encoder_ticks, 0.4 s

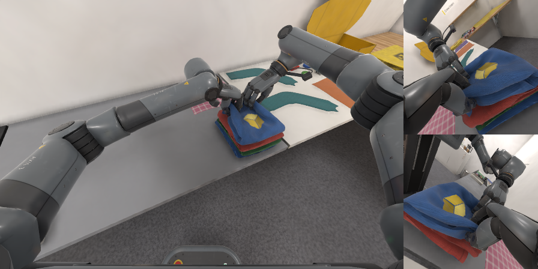R joints 82 47 -78 46 139 -92 -99, 639 -211 868, -2 12 -99, -40 91 11, 5, tips 18 42 121, 25 63 125, 6 64 126, -14 58 121. L joints 62 29 -56 94 65 -57 3, 596 -112 868, 6 -10 -99, -41 90 -12, 6, tips 17 -40 122, 25 -63 126, 6 -63 125, -14 -57 121. Torso joints 542. Base. Head 0 50. Camera 127 0 1292, 64 0 -77, 0 -100 0
2984,2582,1163,2574,3632,1002,921,5,18,42,121,25,63,125,6,64,126,-14,58,121,2756,2381,1416,3115,2791,1397,2086,6,17,-40,122,25,-63,126,6,-63,125,-14,-57,121,542,0,0,2048,2048,2617

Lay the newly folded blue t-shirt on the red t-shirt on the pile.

2987,2597,1157,2596,3623,1023,936,25,16,26,124,25,66,124,6,65,124,-14,65,121,2762,2386,1415,3118,2801,1377,2089,24,17,-27,124,25,-65,124,6,-64,124,-14,-64,121,542,0,0,2048,2048,2616
